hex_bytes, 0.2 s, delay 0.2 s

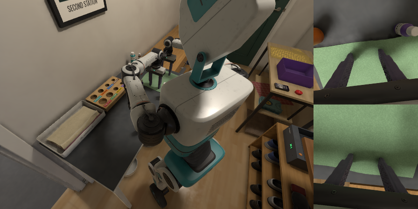R 108 712 982, 0 100 0, -89 0 47, 63. L 20 712 814, 0 100 0, -88 0 47, 62. Base. Camera 728, 4 75 66, 100 -5 0

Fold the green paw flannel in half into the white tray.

8008008008008008009B4800800800800800800985800800800
